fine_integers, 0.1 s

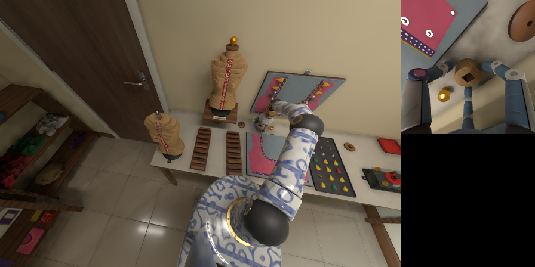R 693 -47 28, 14 1 -99, 90 41 13, 63, tips 0 -40 147, 34 20 147, -34 20 147. Base. Camera 6 174 831, 50 18 -85, 33 -94 0
69256,-4676,2800,16416,25457,1338,6261,0,-3979,14666,3392,1982,14686,-3355,1956,14693,0,0,0

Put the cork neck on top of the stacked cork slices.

69249,-4654,2444,16410,25444,1345,6278,0,-3960,14662,3401,1934,14673,-3376,1976,14698,-15,-17,0
